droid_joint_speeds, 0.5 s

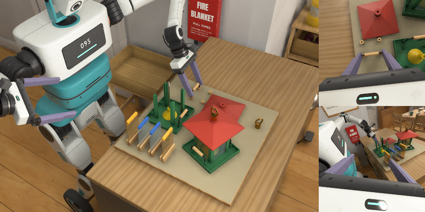R joints -7 53 56 137 -45 91 -3, 256 -216 1145, 23 88 -41, 86 -38 -33, 128. L joints 114 64 -122 128 -112 67 73, 456 277 915, 41 3 -91, 8 -100 0, 74. Torso joints 348. Base. Camera 1001 -635 1878, -45 54 -71, 80 60 -5

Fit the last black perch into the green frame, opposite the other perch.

[0.00, 0.00, 0.00, 0.00, 0.00, 0.00, 0.00, 0.00, 0.08, 0.02, 0.07, 0.01, 0.12, 0.08, -0.06, 0.50, 0.000, 0.000, 0.000, 0.000]
